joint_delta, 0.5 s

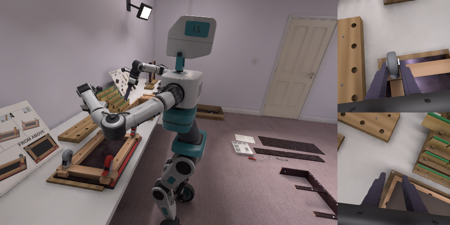R joints 94 30 -78 107 -99 89 51, 485 -57 169, 31 15 -94, 43 -90 0, 40. L joints 60 66 -51 104 -77 83 -46, 455 248 110, 8 -49 -87, -99 -17 0, 28. Torso joints 350. Base. Camera -173 984 569, 26 -88 -39, -95 -31 6

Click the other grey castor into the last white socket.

L485509501507500477495472 B500500500
